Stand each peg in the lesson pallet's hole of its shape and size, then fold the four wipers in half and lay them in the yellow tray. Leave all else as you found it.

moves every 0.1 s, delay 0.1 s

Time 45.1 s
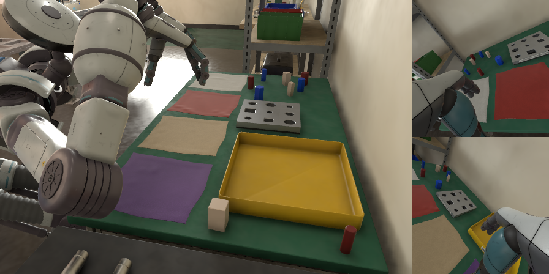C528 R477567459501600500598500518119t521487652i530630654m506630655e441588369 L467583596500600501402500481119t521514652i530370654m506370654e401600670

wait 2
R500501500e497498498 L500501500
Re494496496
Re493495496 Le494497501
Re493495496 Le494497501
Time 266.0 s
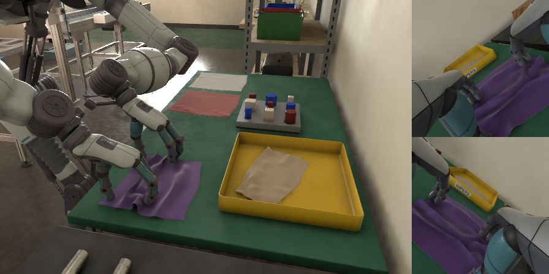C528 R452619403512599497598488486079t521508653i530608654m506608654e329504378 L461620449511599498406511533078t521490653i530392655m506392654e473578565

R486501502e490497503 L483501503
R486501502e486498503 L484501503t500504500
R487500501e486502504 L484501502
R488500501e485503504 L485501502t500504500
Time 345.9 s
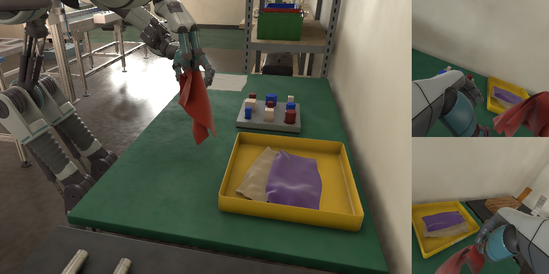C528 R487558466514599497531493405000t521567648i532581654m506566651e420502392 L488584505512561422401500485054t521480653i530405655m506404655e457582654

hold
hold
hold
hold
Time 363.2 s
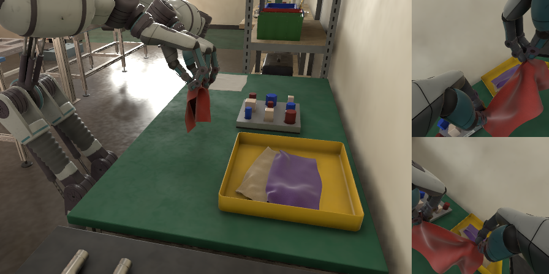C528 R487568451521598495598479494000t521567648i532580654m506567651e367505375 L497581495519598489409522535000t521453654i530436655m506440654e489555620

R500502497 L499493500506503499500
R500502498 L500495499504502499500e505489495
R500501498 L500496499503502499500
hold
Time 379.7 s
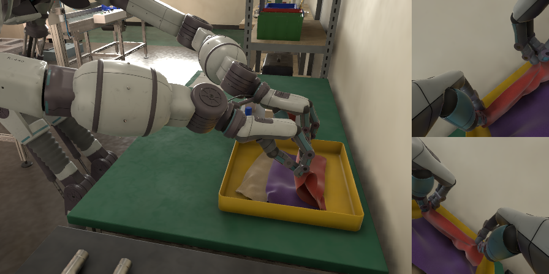C528 R547603404544589489589455494000t521567648i532580654m506567651e391539383 L567609448544589489418545536000t521453654i530437655m506440654e488558574

R488508503e487513500 L493504501
R488511503e487516501 L492506501
R489510503e487517502 L493506501
R490510503e488517503 L494506501
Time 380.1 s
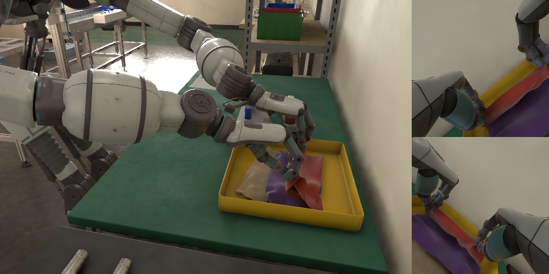C528 R542607405544589489589455495000t521567648i532580654m506567651e386545384 L564611448544589489418545536000t521453654i530437655m506440654e487560575

R490512502e489517503 L494506502
R491512502e490514503 L494506501
R492511503501499500500e491514503 L494506501
R493509502e491514504 L496505501
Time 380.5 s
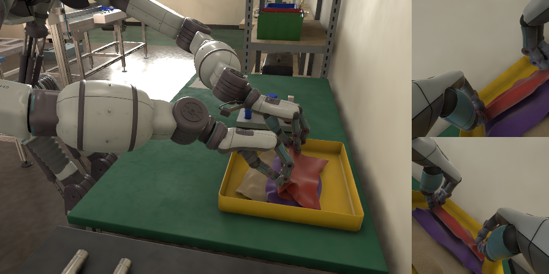C528 R538611406545589490589455495000t521568648i532580654m506567651e381551385 L561613449544589489418545536000t521453654i530437655m506440654e487561576

R493509501e492513504 L496506502
R495505501e494509503 L497503501
hold
hold
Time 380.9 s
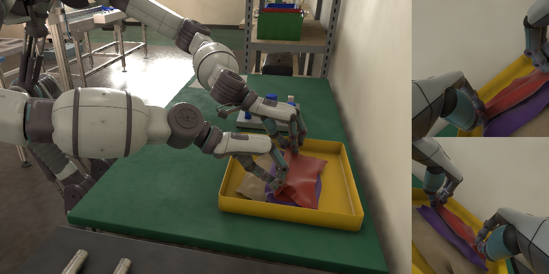C528 R536614407544589490589455495000t521567648i532580654m506567651e379555386 L560615449544589489418545536000t521453654i530437655m506440654e486562576

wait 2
Rt505522488
Rt503509494i497483495m500501500
Rt501485502i497494498m500510502
Rt500468505i498502500m500513503
Rt501467505i498504500m500514503
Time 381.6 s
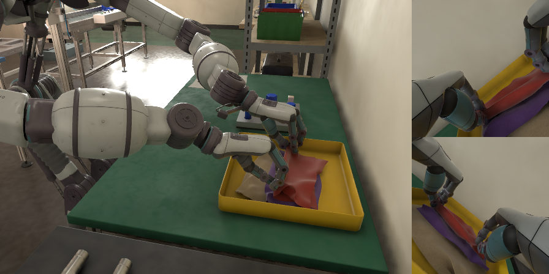C528 R536614407544589490589455495000t522563648i531579654m506569651e379555386 L560615449544589489418545536000t521453654i530437655m506440654e486562576

Rt500472503i500506501m500510502
Rt500489501i500503501
Rt499497501i500500501
Rt500501500
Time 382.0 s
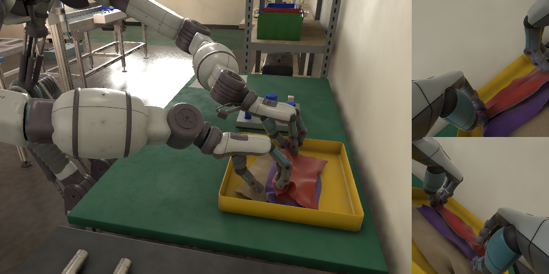C528 R536614406544589490589455495032t522531653i530584655m506583654e379555386 L560615449544589489418545536000t521453654i530437655m506440654e486562576

Rt500502500i500499500
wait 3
R499498500
R499494500e498502500
R499490500e497503500
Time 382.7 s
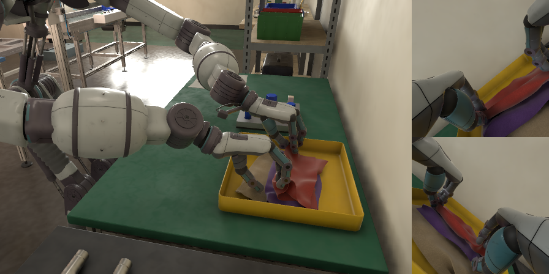C528 R536613406544589490589455495030t522533653i530583655m506583654e378555386 L560615449544589489418545536000t521453654i530437655m506440654e486562576

R498487501e497500499
R498484500e497495498
R498483500
R498486501
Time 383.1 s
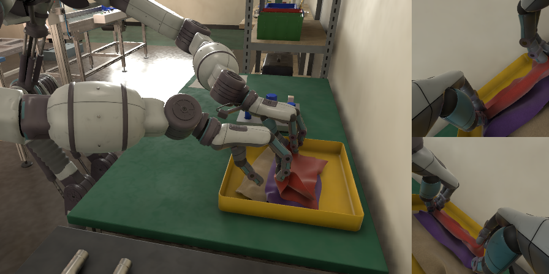C528 R535607407544589490589455495030t522533653i530583655m506583654e377554385 L560615449544589489418545536000t521453654i530437655m506440654e486562576

R498489501
R500491501
R500494500
hold
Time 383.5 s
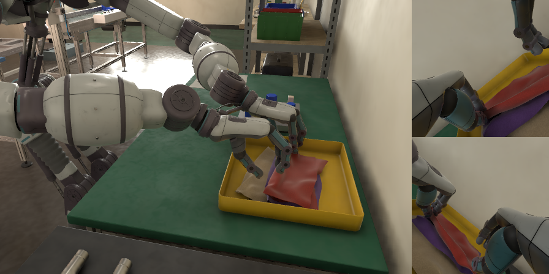C528 R535603407544589490589455495030t522533653i530583655m506583654e376552384 L560615449544589489418545536000t521453654i530437655m506440654e486562576

hold
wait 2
L501497500
L501493500
L503489499e505492498
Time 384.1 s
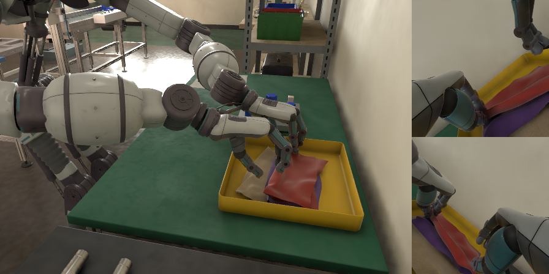C528 R534603407544589490589455495030t522533653i530583655m506583654e376552384 L560614449544589489418545536000t521453654i530437655m506440654e486562576

L506488498
L509489496
L510491495
L510495495
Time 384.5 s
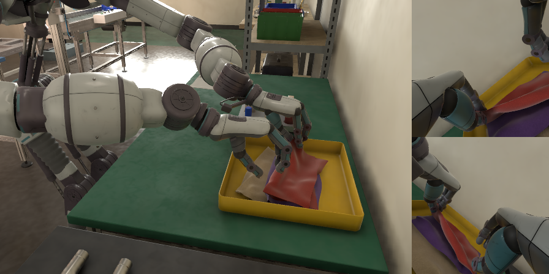C528 R534603407544589490589455495030t522533653i530583655m506583654e376552384 L563609448544589489418545536000t521453654i530437655m506440654e488558574

L510498495
L509503495
L507506497
L503510499
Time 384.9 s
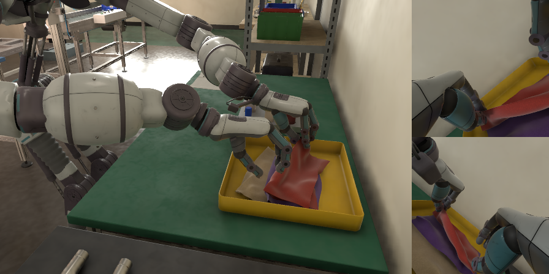C528 R534603407544589490589455495030t522533653i530583655m506583654e376552384 L567610446544589489418545536000t521453654i530437655m506440654e487558571

L500510500500500500500
L498510501
L497508501e500501500
L497506500
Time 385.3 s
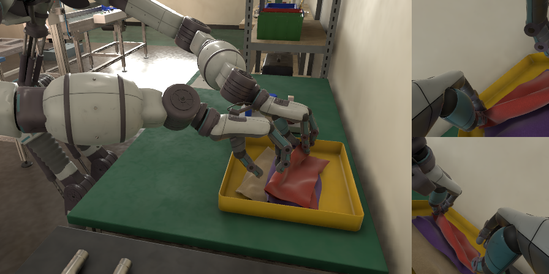C528 R534603407544589490589455495030t522533653i530583655m506583654e376552384 L566614446544589489418545536000t521453654i530437655m506440654e486560571

L499503500
L499502500
hold
hold
hold
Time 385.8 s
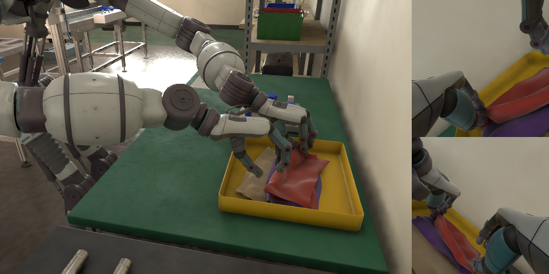C528 R534603407544589490589455495030t522533653i530583655m506583654e376552384 L566615446544589489418545536000t521453654i530437655m506440654e486560571

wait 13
L498500501
L495500502
L493500504
L492500504
L492500505
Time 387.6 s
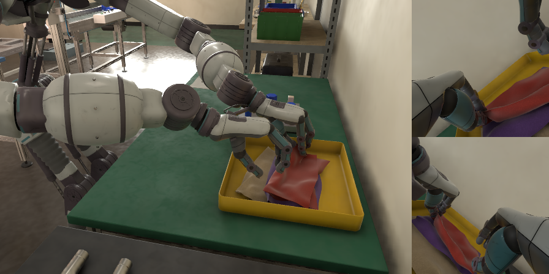C528 R534603407544589490589455495030t522533653i530583655m506583654e376552384 L564615447544589489418545536000t521453654i530437655m506440654e486561573

L492501505
L493501504
L494502502
hold
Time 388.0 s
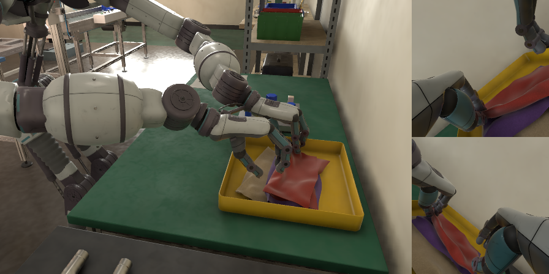C528 R534603407544589490589455495030t522533653i530583655m506583654e376552384 L561615449544589489418545536000t521453654i530437655m506440654e486562576

hold
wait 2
Lt502482493i499510496m500500498
Lt501500498i500493500m500487500
Lt500512499i500483501m500484500
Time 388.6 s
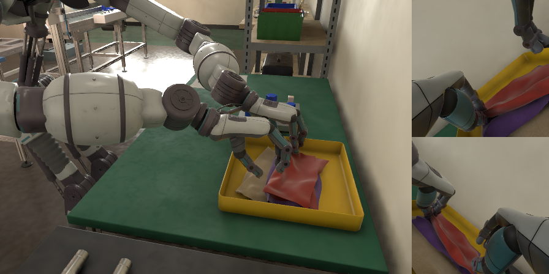C528 R534603407544589490589455495030t522533653i530583655m506583654e376552384 L560615449544589489418545536000t521454654i529437655m506439654e486562576

Lt501514499i500479499m500478501
Lt501515501i500482499m500486501
Lt500507500i500492499
Lt500502500i500499500
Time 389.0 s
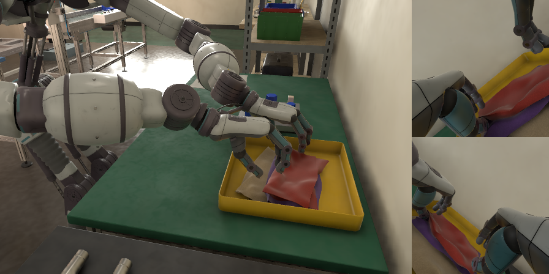C528 R534603407544589490589455495030t522533653i530583655m506583654e376552384 L560615449544589489418545536030t521467653i530416654m506417655e486562576

hold
Lt500499500
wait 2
L500499500
L499497500
L497495501
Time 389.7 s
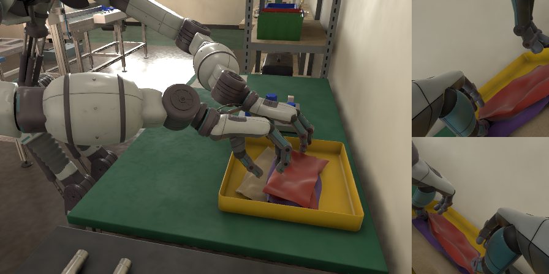C528 R534603407544589490589455495030t522533653i530583655m506583654e376552384 L560615449544589489418545536030t521467653i530417655m506416655e486562576

L494492502
L492489502e504494504
L491486502
L491485502
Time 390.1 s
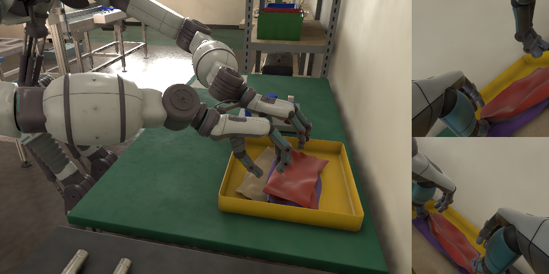C528 R534603407544589490589455495030t522533653i530583655m506583654e376552384 L558611450544589489418545536030t521467653i530417655m506416655e487560578

L491485502
L492484501
L494486501
L496490501
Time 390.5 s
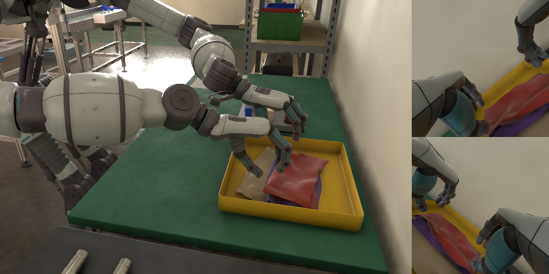C528 R534603407544589490589455495030t522533653i530583655m506583654e376552384 L554605451544589489418545536030t521467653i530417655m506416655e488559580

L498494501
hold
hold
hold
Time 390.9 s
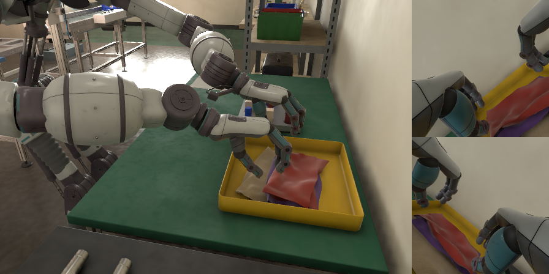C528 R534603407544589490589455495030t522533653i530583655m506583654e376552384 L553603451544589489418545536030t521467653i530417655m506416655e489559581

R499494501t500497500i500504500m500504500 L497496502t500504500i500496500m500497500
R497488503500501501500t500495500i500505500m500505500 L493491505500500501500t500505500i500495500m500495500e504494506
R494481505 L488485509
R492476508500500502500 L485481511501499502500
R490471513500500502500t500499500 L481477515
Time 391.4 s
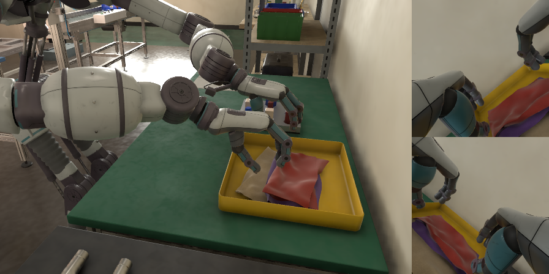C528 R533598408543590490590456494039t521528653i530588655m506588654e375548383 L550599454543590489418544536039t521472653i530412655m506412655e490557585

R488469519501500503500 L478473519501500502500e506490520
R484475529501500503500 L476475528501500503500e506490528
R482480537501500503500 L477478535501500504500e505491533
R481490543501500503500 L478487541501499504500e502496538
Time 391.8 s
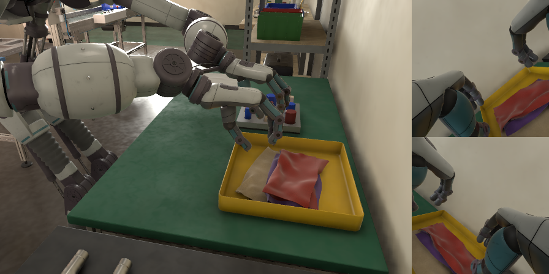C528 R527586418540591491591459494040t521528653i530588655m506588654e374544381 L540588463541591490416541536040t521472653i530412655m506411655e492553596

R483495545501500503500 L480492544501499503500e500498541
R483499546500501504500 L481497546501500503500e497499543
R483498545500501504500 L482499546502500504500e495499544
R483498546501500503500 L482499547502499504500e494498543
